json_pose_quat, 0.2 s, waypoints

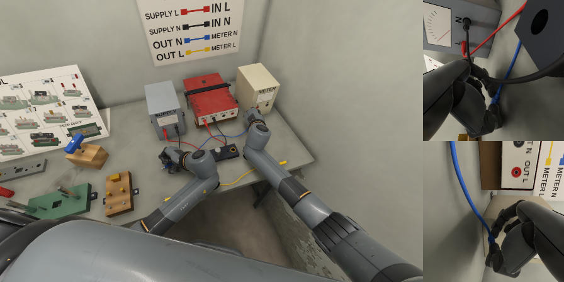R 698 -84 33, 62 -49 -61, 70 69 16, 0, tips 17 35 108, 25 57 109, 6 45 63, -14 43 56. L 400 256 6, -30 56 -77, -78 -61 -13, 2, tips 17 -32 108, 25 -57 109, 6 -44 75, -13 -41 67. Base. Head 12 55. Camera 121 15 635, 56 12 -82, 21 -98 0
{"right": {"position": [0.698, -0.084, 0.033], "rotation": [0.428, 0.380, 0.814, -0.101], "gripper": 0.000, "thumb": [0.017, 0.035, 0.108], "index": [0.025, 0.057, 0.109], "middle": [0.006, 0.045, 0.063], "ring": [-0.014, 0.043, 0.056]}, "left": {"position": [0.400, 0.256, 0.006], "rotation": [0.202, -0.855, 0.395, 0.268], "gripper": 0.002, "thumb": [0.017, -0.032, 0.108], "index": [0.025, -0.057, 0.109], "middle": [0.006, -0.044, 0.075], "ring": [-0.013, -0.041, 0.067]}, "base": [0.000, 0.000, 0.000], "head": [0.207, 0.956]}

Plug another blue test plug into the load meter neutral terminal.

{"right": {"position": [0.699, -0.083, 0.033], "thumb": [0.020, 0.046, 0.102], "index": [0.024, 0.048, 0.104], "ring": [-0.013, 0.043, 0.056]}, "left": {"position": [0.400, 0.255, 0.011], "rotation": [0.204, -0.857, 0.392, 0.266], "gripper": 0.000, "thumb": [0.019, -0.046, 0.102], "index": [0.024, -0.045, 0.102], "middle": [0.006, -0.044, 0.070], "ring": [-0.013, -0.041, 0.062]}, "head": [0.206, 0.955]}
